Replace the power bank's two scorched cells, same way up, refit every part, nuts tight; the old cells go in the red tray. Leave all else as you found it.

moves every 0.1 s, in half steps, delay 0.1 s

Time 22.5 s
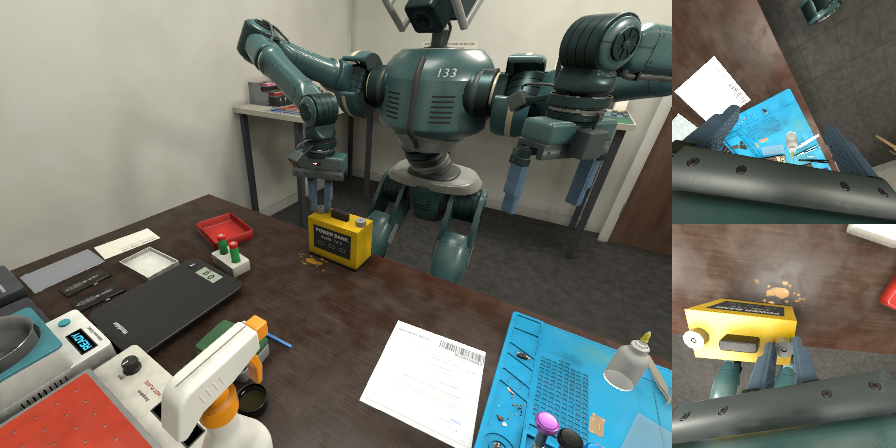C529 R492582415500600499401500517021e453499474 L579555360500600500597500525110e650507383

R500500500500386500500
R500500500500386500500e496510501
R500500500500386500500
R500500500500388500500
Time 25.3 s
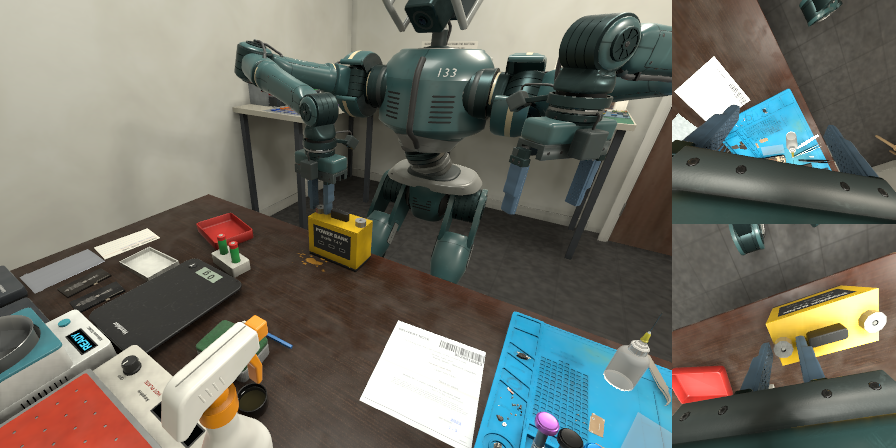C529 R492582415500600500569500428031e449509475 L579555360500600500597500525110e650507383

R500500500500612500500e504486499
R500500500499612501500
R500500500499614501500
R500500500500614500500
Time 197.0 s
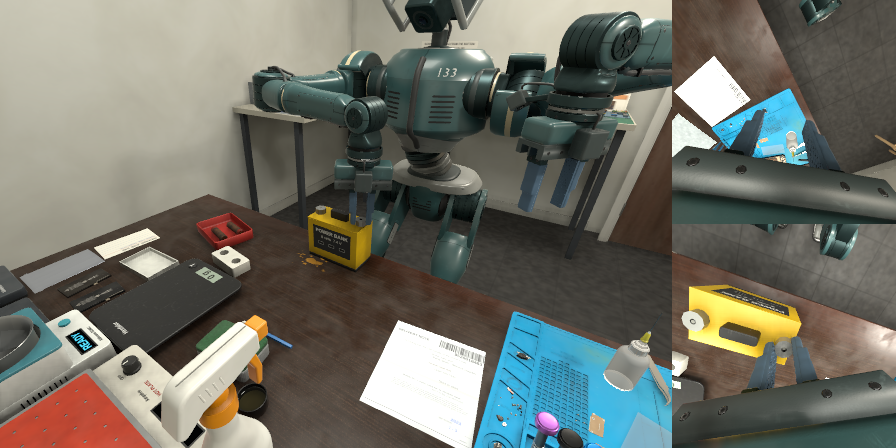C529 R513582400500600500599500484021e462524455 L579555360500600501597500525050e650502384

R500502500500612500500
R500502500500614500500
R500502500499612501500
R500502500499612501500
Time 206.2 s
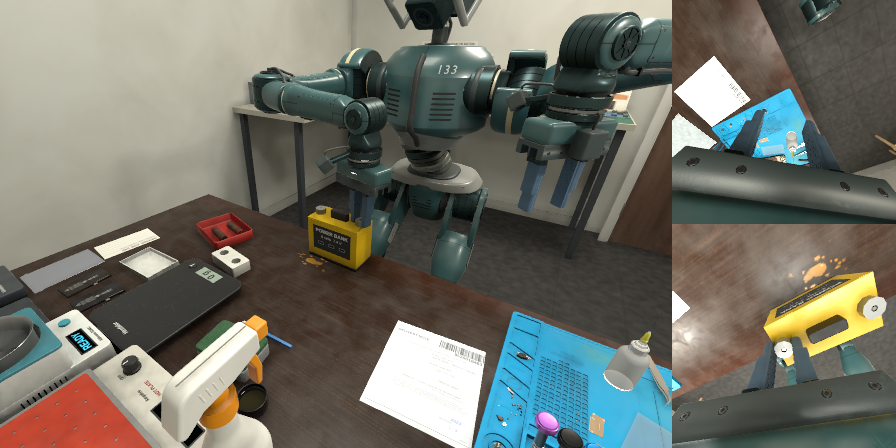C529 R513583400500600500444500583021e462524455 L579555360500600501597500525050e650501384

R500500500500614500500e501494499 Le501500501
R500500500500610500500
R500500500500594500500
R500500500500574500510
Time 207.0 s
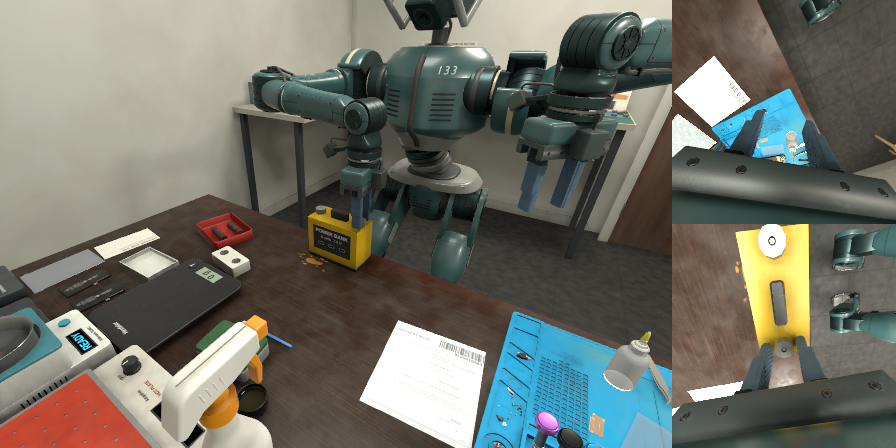C529 R513583400500600500547500588031e462524456 L579555360500600501597500525050e650501384

R500500500500472500500
R500500500500444500500
R500500500500416500500
R500500500500398500500
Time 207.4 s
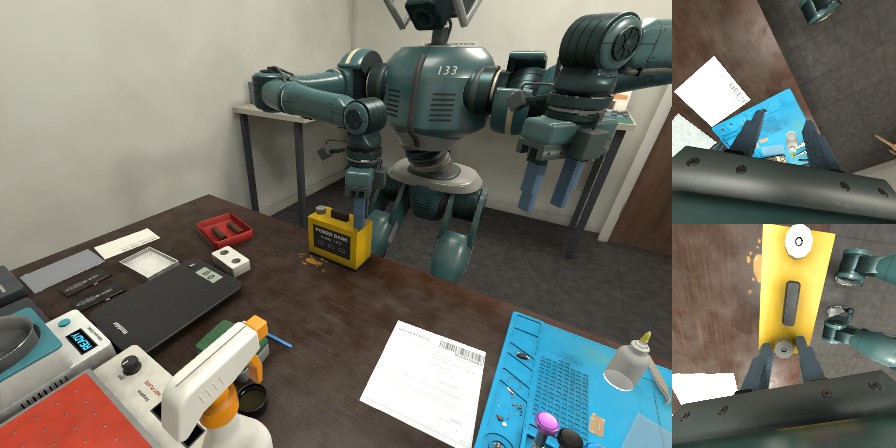C529 R513583400500600500519500598031e462524456 L579555360500600501597500525050e650501384

R500500500500390500500
R500500500500386500500
R501500499500386500500
R501500499500388500500
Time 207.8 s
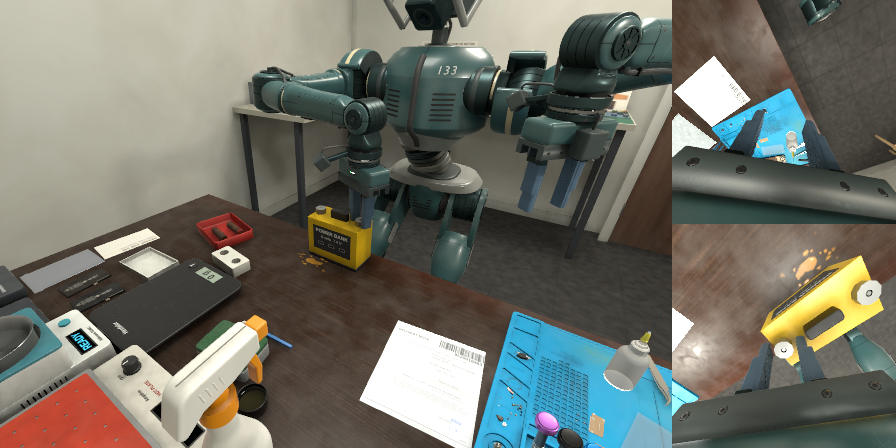C529 R513583400500600500441500581031e462524456 L579555360500600501597500525050e650501384

R500500500500388500500
R499500501500386500500
R500500500500386500500
R500500500501388499500
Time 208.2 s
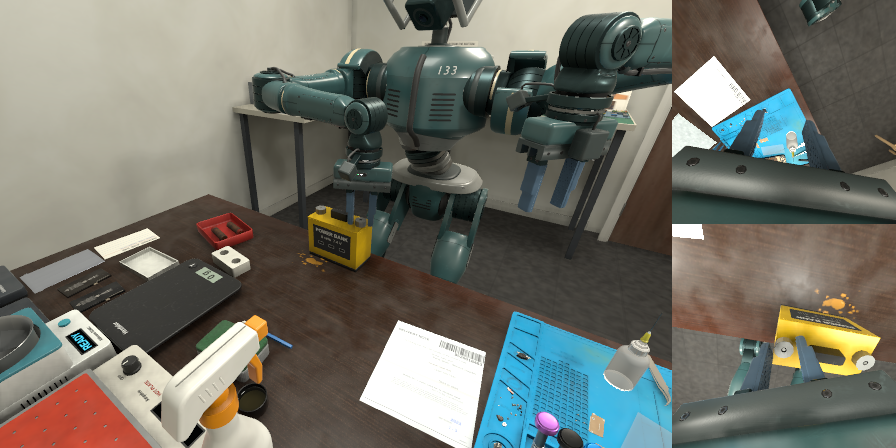C529 R513583400500600500400500509031e462524455 L579555360500600501597500525050e650501384

R500500500501388499500
R500500500500386500500
R500500500500386500500
R500500500500386500500
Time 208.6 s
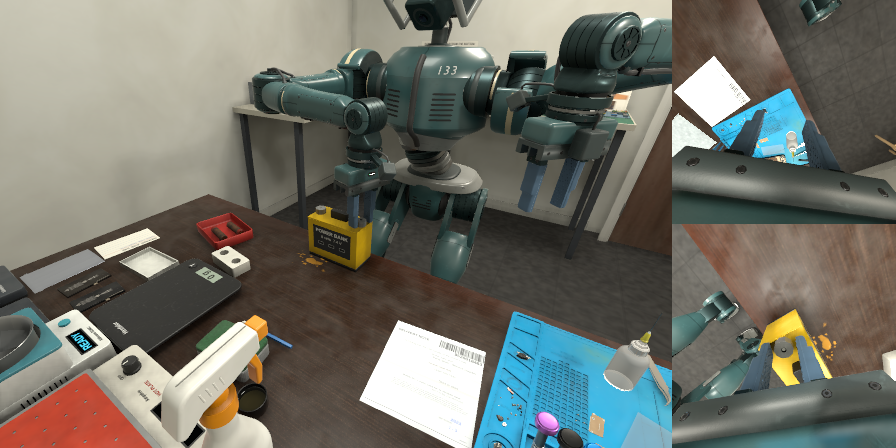C529 R513582400500600500434500425031e462525455 L579555360500600501597500525050e650501384

R500500500500386500500
R500500500500388500500
R500500500500388500500
R500500500500386500500
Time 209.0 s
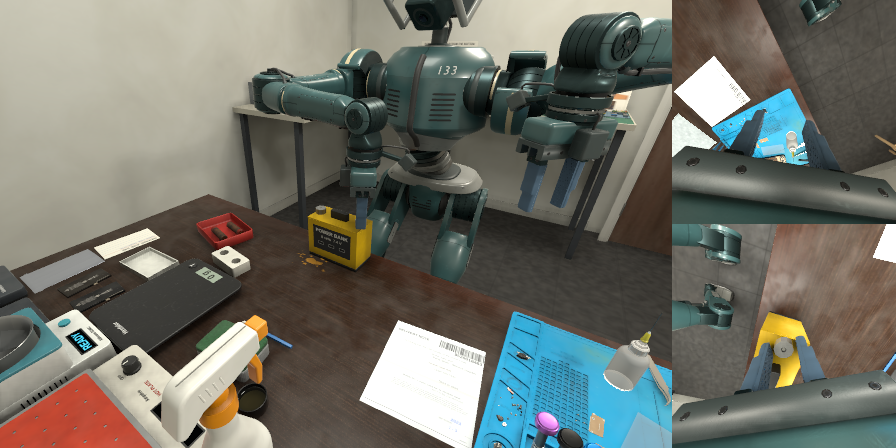C529 R514582400500600500502500400031e462525455 L579555360500600501597500525050e650501384

R500500500501386499500
R500500500503388500500
R500500500500386500500
R500500500500386500500
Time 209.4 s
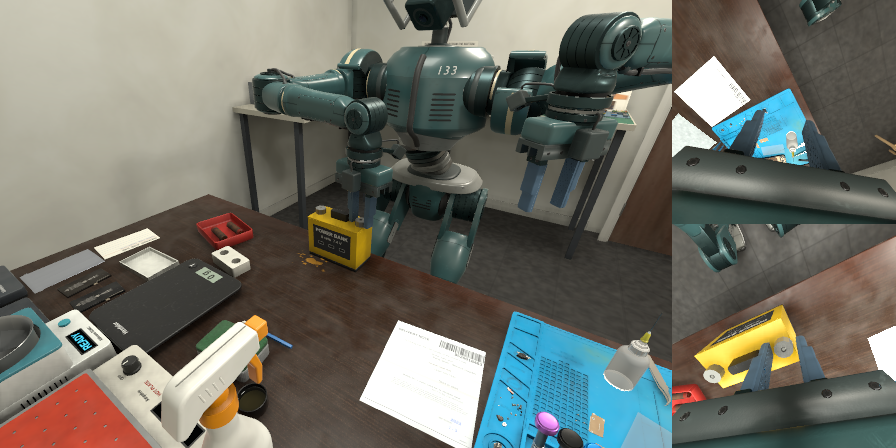C529 R514582400500600500583500444031e462525455 L579555360500600501597500525050e650501384

R499500501500388500500
R500500500500390500500
R500500500500406500500
R500500500500428500500
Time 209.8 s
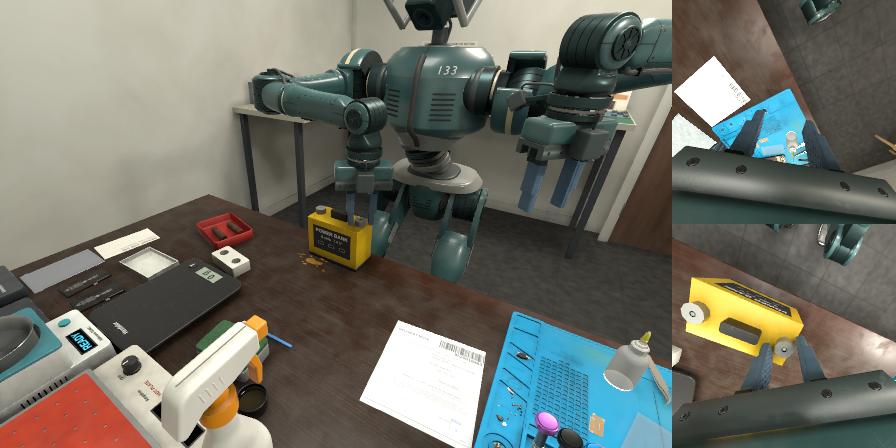C529 R513582400500600500599500512031e462525456 L579555360500600501597500525050e650501384

R500500500500460500500
R500500500500486500500
hold
hold
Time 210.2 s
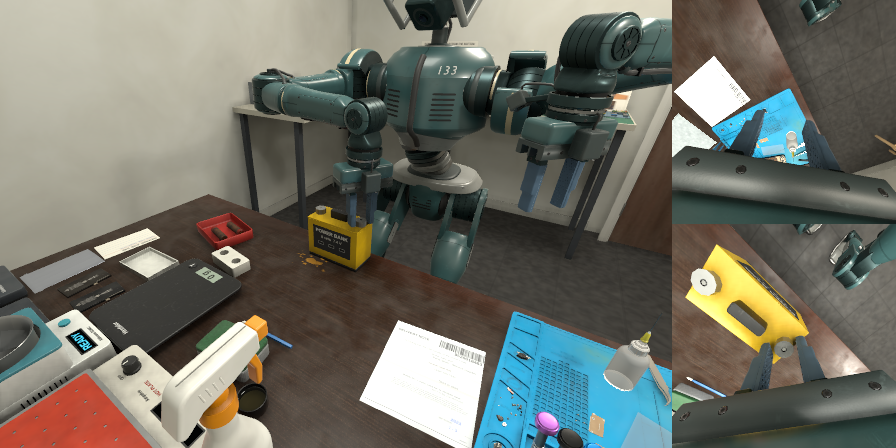C529 R513582400500600500593500536031e462525456 L579555360500600501597500525050e650501384

R500500500500500500479
hold
hold
hold
hold
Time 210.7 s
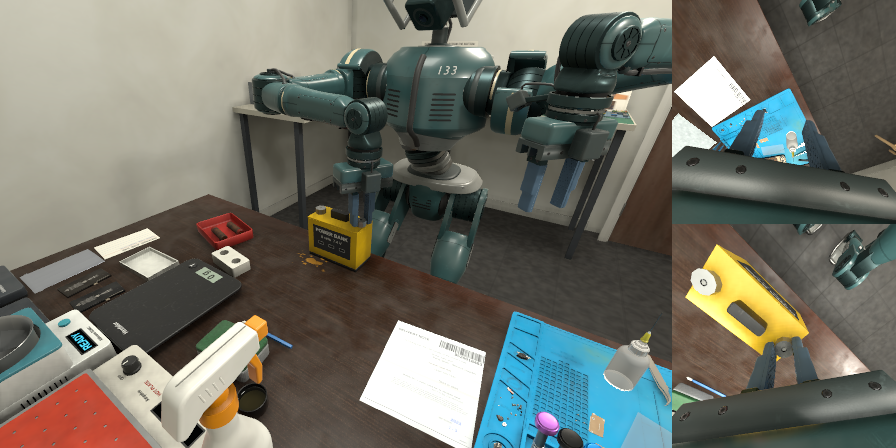C529 R513582400500600500593500536022e462525456 L579555360500600501597500525050e650501384

hold
R500500500500516500500
R500500500500542500500
R500500500500570500500
R500500500500596500500
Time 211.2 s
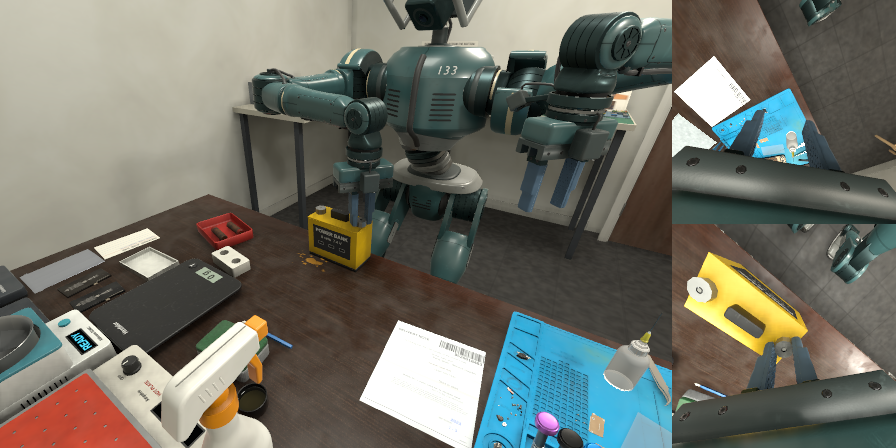C529 R513582400500600500597500523021e462525456 L579555360500600501597500525050e650501384

R500500500500608500500e500494497
R500500500500612500500
R500500500500596500500
R500500500500568500500
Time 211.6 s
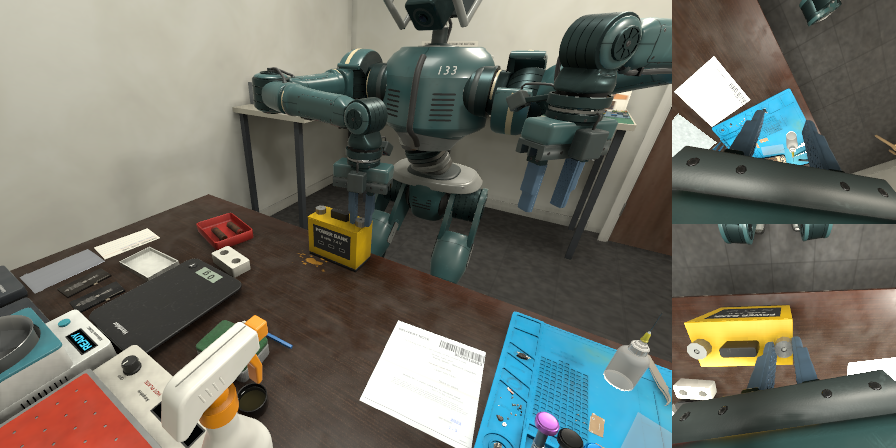C529 R513583400500600500586500450021e462524456 L579555360500600501597500525050e650501384

R500500500500546500500
R500500500500538500500
R500500500500536500500
R500500500500536500500
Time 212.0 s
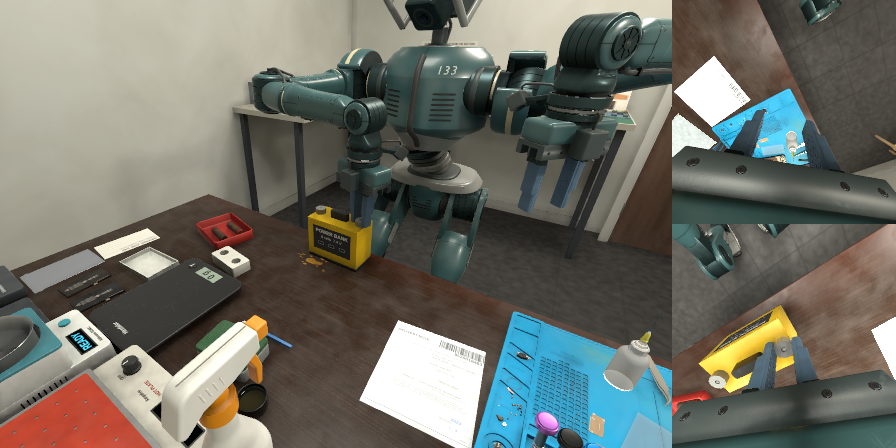C529 R513583400500600500559500419021e462525456 L579555360500600501597500525050e650501384

R500500500500554500500
R500500500500584500500
R500500500500604500500
R500500500501612501500
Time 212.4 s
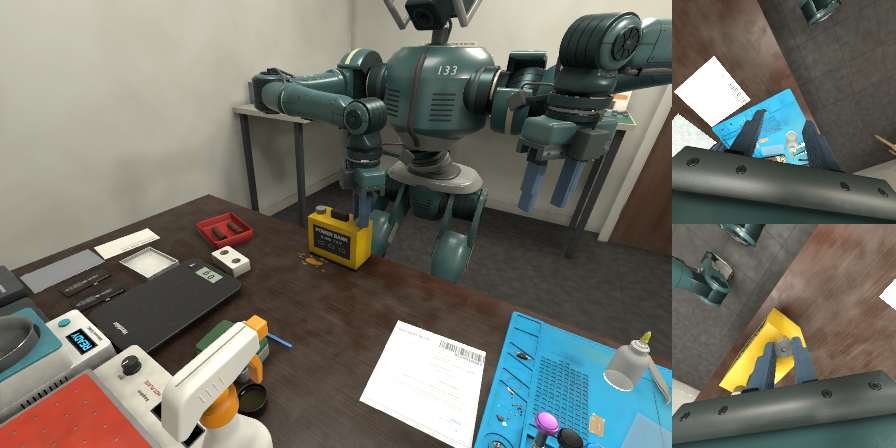C529 R513583400500600500519500402021e462525456 L579555360500600501597500525050e650501384

R500500500500614503500
R500500500499614501500
R500500500500612500500e499496499
R500500500500612500500
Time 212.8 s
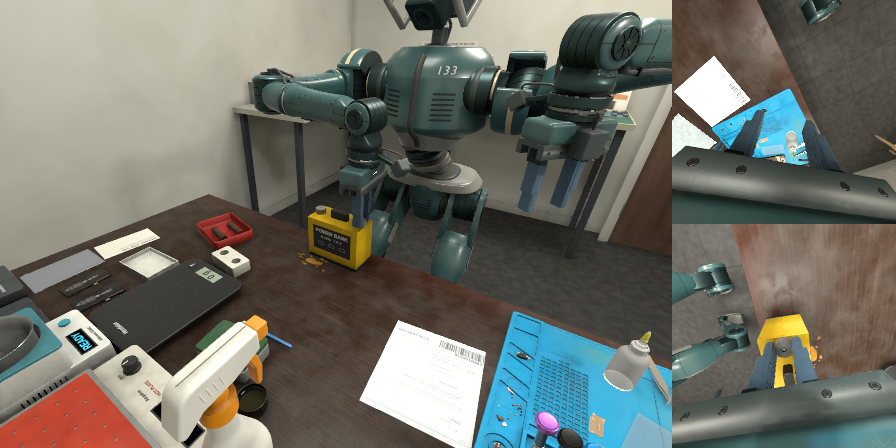C529 R513583400500600500439500420021e462525455 L579555360500600501597500525050e650501384

R500500500499612501500
R500500500499612501500
R500500500499614501500
R500500500499614501500
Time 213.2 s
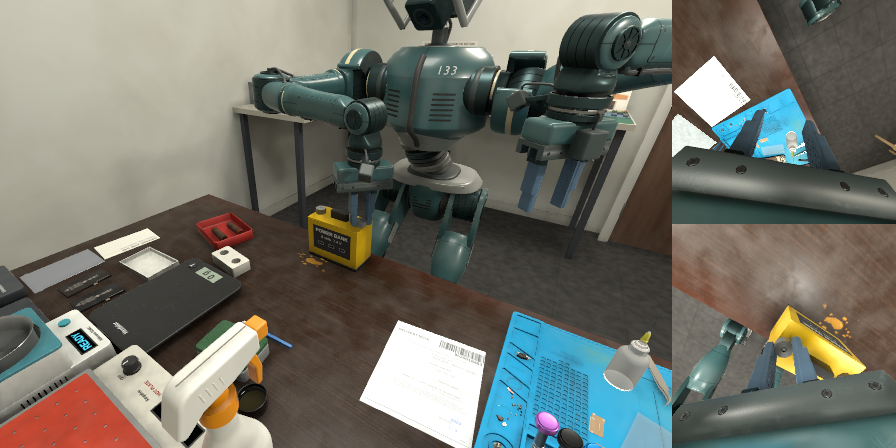C529 R513583400500600500400500502021e462525455 L579555360500600501597500525050e650501384

R500500500499614501500
R500500500500614500500e500496497
R500500500500612500500
R500500500500612500500
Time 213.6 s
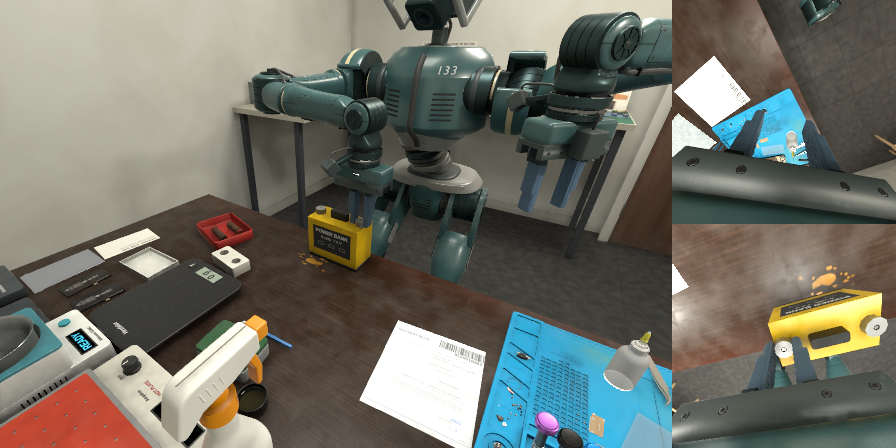C529 R513583400500600500428500569021e462524455 L579555360500600501597500525050e650501384

R500500500500612500500
R500500500500614500500
R500500500500604500500
R500500500500586500500
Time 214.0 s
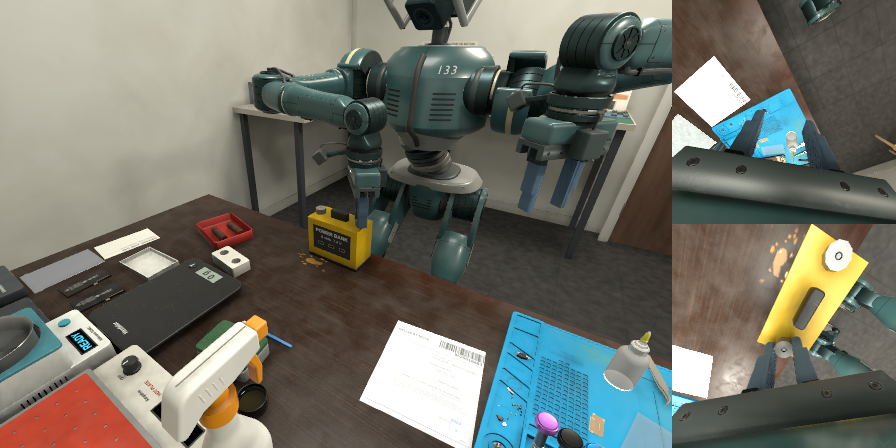C529 R513583400500600500503500600021e462524456 L579555360500600501597500525050e650501384

R500500500501556501510
R500500500501526501500
hold
hold
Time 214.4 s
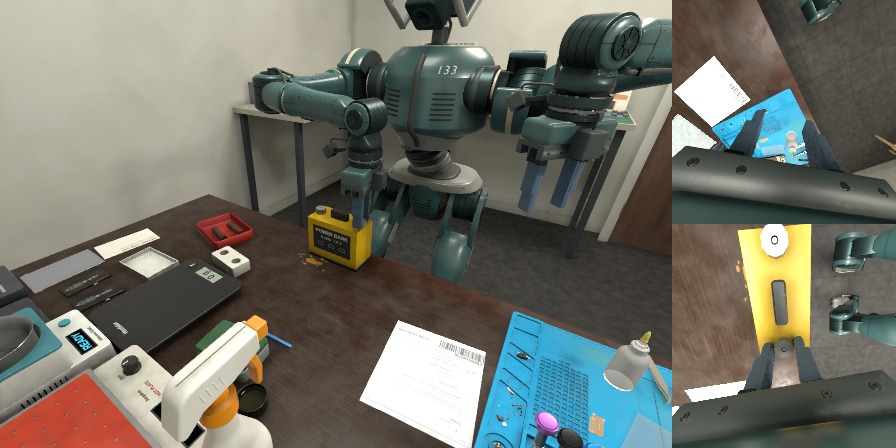C529 R514583400500600501546499589031e463525455 L579555360500600501597500525050e650501384

hold
hold
R500500500500486500500
R500500500500462500500
R500500500500434500500
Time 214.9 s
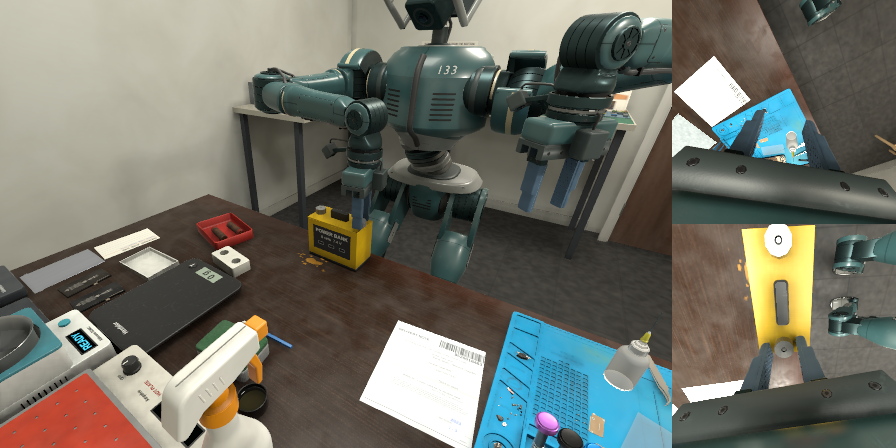C529 R513583400500600501539499592031e463525455 L579555360500600501597500525050e650501384

R500500500500412500500
R500500500500400500500
R500500500500396500500
R500500500501394499500
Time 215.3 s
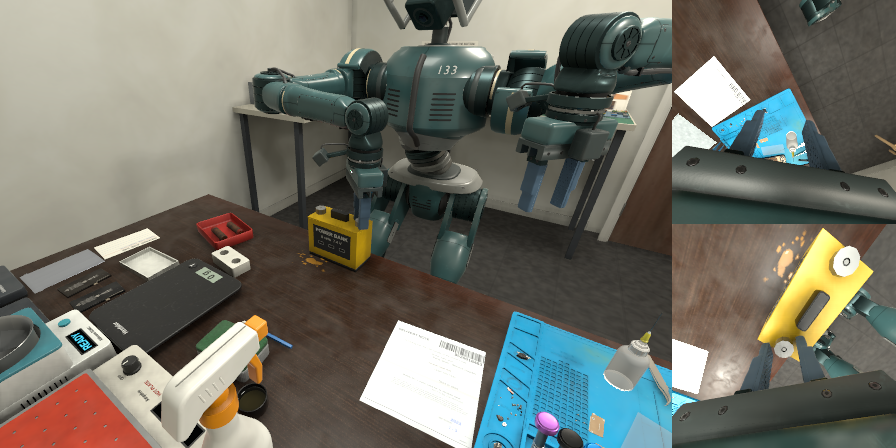C529 R513583400499600500474500597031e463525455 L579555360500600501597500525050e650501384

R500500500501394499500
R500500500500394500500
R500500500500394500500
R500500500500394500500
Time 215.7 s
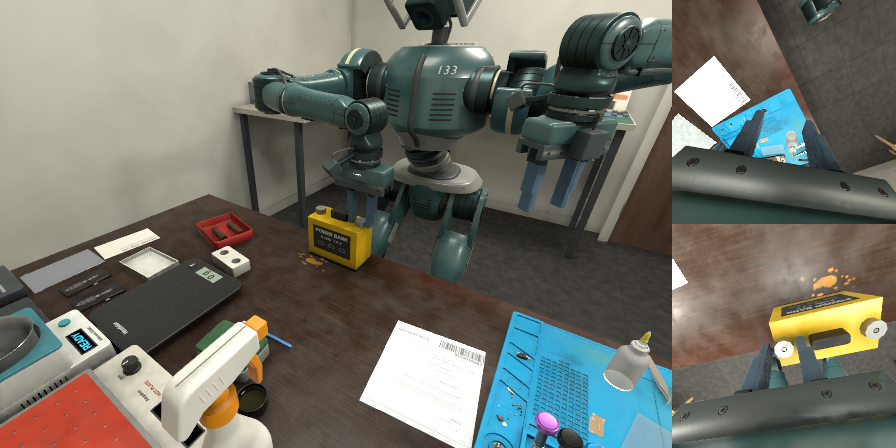C529 R514583400500600500413500550031e463525455 L579555360500600501597500525050e650501384

R500500500501396499500
R500500500501396499500
R500500500500396500500
R500500500500396500500
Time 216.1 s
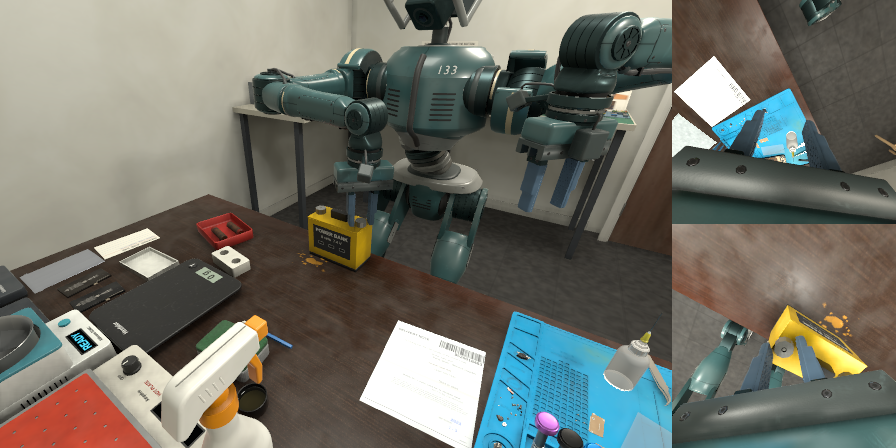C529 R514583400500600500403500474031e463525455 L579555360500600501597500525050e650501384

R500500500500394500500
R500500500501404499500
R500500500501422499500
R500500500500448500500
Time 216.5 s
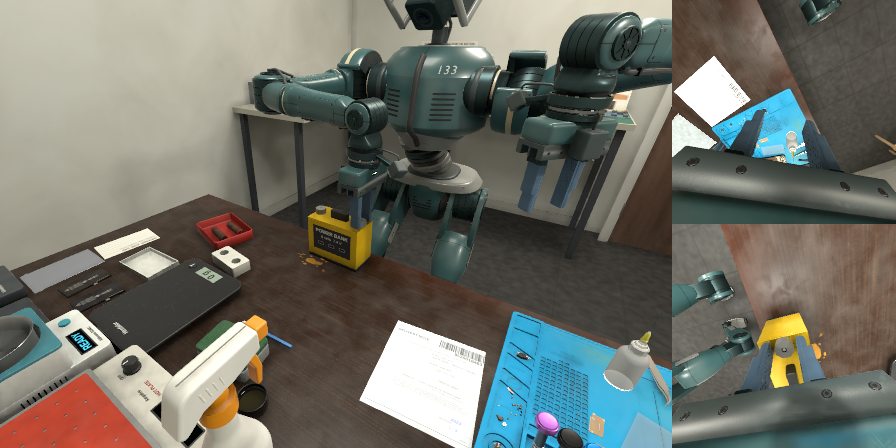C529 R514583400500600500446500416031e463525455 L579555360500600501597500525050e650501384

R500500500500476500500
R500500500500494500500
hold
hold
R500500500500500500479
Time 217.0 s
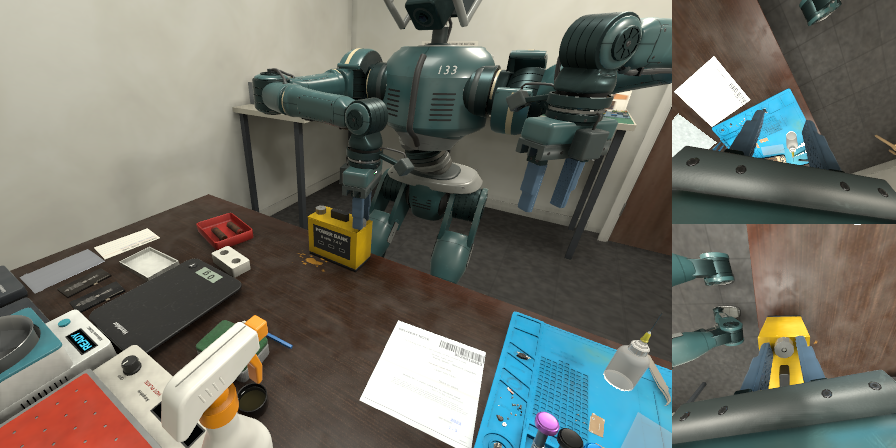C529 R514583400500600500461500408031e463525455 L579555360500600501597500525050e650501384

hold
hold
hold
hold
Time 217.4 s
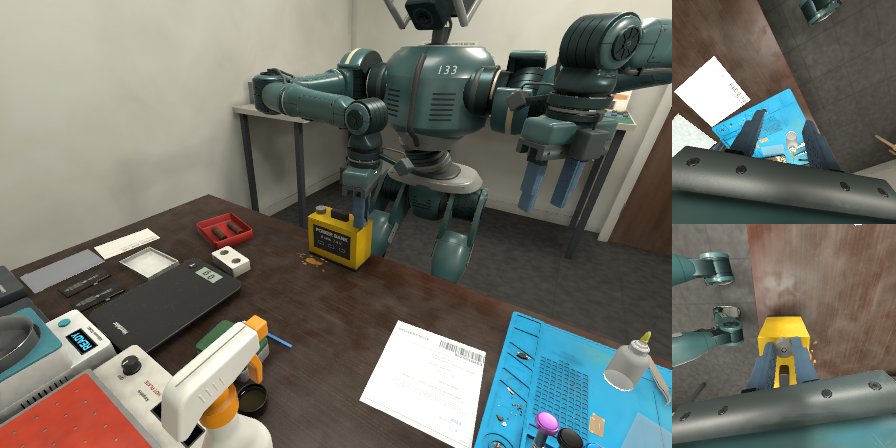C529 R514583400500600500461500408021e463525455 L579555360500600501597500525050e650501384

hold
R500504500500516500500
R500508500500544500500
R500510500500574500500e499496499
R500510500500598500500e500498500
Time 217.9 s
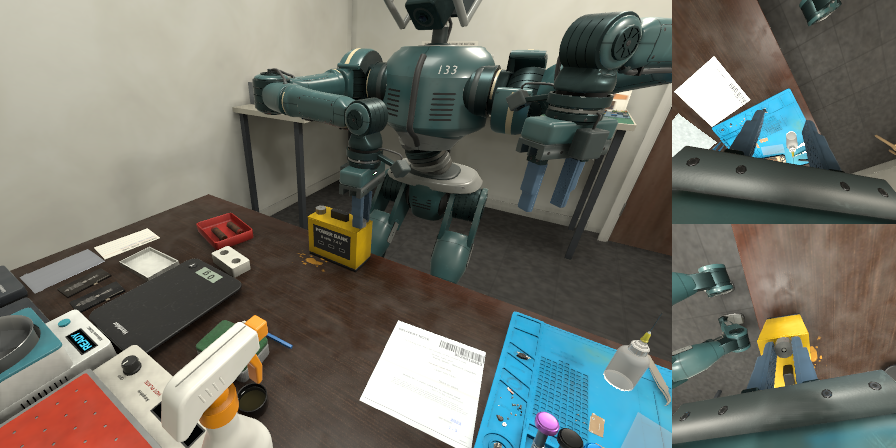C529 R514583400500600500442500419021e463525455 L579555360500600500597500525050e650501384

R500510500500610500500
R500510500499616501500
R500510500499618501500
R500510500500618500500
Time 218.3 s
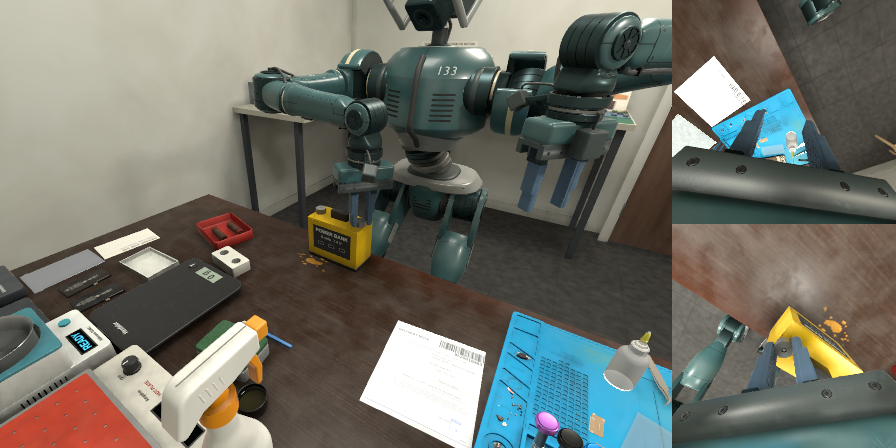C529 R514583400500600500401500486021e463524455 L579555360500600501597500525050e650501384

R500510500500618500500
R500510500500616500500
R500510500500608500500
R501510501500588500500
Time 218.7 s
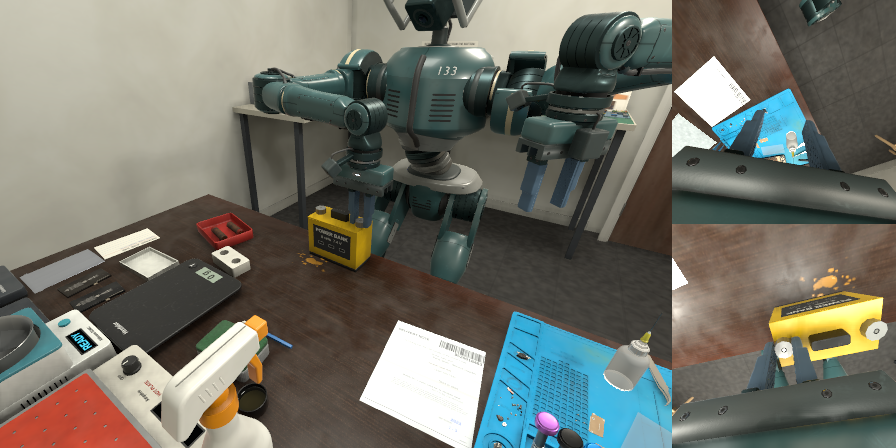C529 R513583400500600500424500565021e462525455 L579555360500600500597500525050e650501384

R501510501500570500500
R500510500500554500500
R500510500500544500500
R500510500500540500500
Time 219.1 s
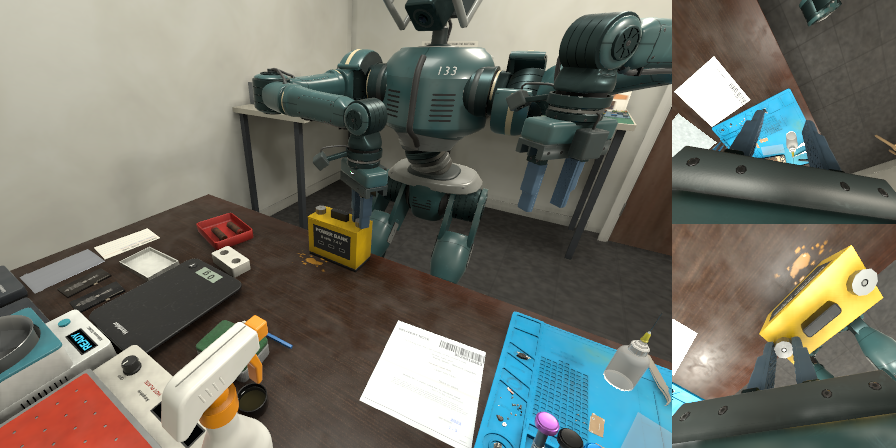C529 R513583400500600500463500593021e462525455 L579555360500600500597500525050e650501384

R500510500500532500500
R500510500500518500500
hold
hold
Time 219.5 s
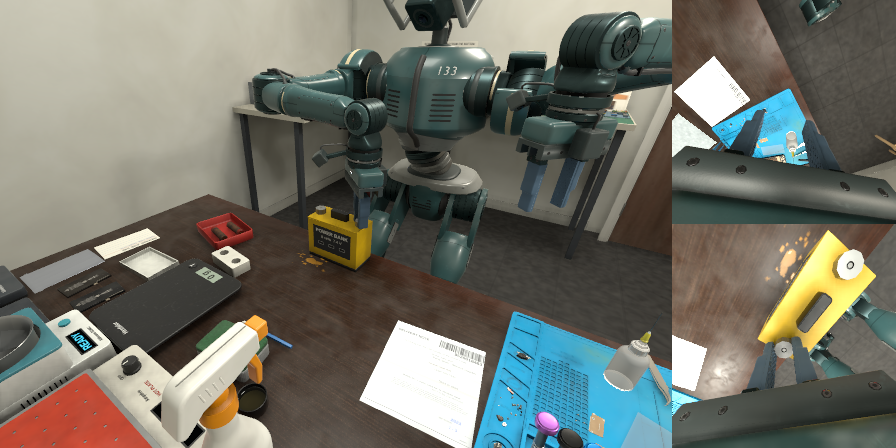C529 R513583400500600500480500598021e462525455 L579555360500600500597500525050e650501384

R500500500500500500500
hold
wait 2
R500500500500500500510
hold
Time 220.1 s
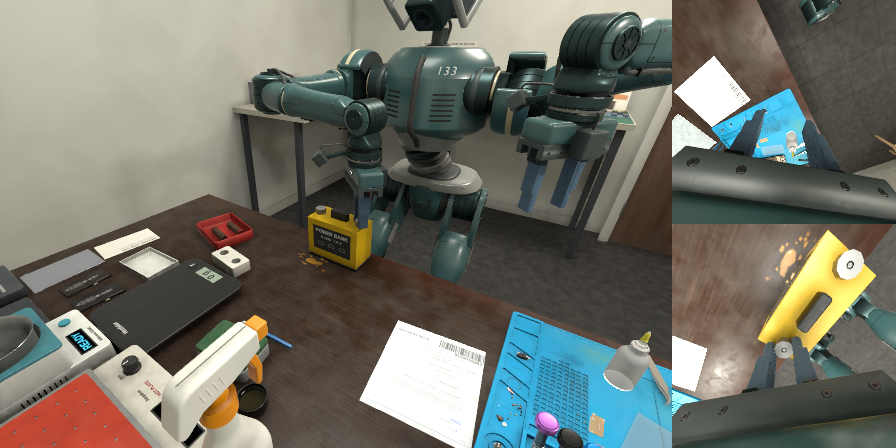C529 R513583400500600500480500598021e462525456 L579555360500600501597500525050e650501384

hold
hold
hold
R500488500
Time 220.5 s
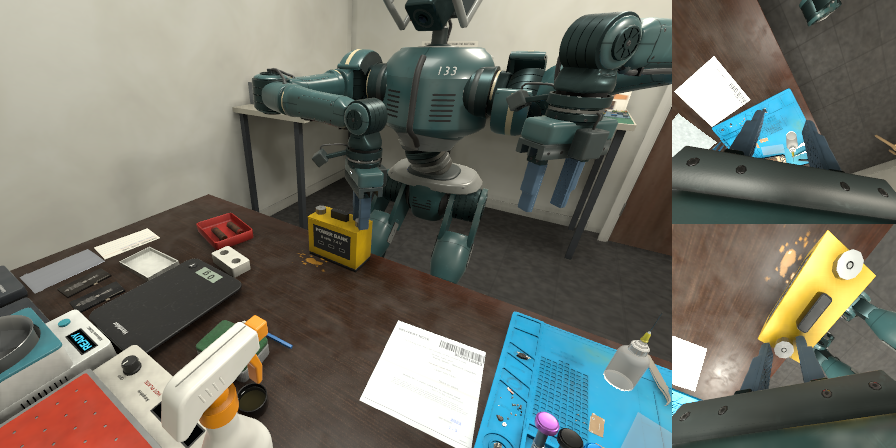C529 R513583400500600500480500598031e462525456 L579555360500600501597500525050e650501384

R499472501500498500500
R490456513500470500500
R477448525500434500529
R467450532501410499500
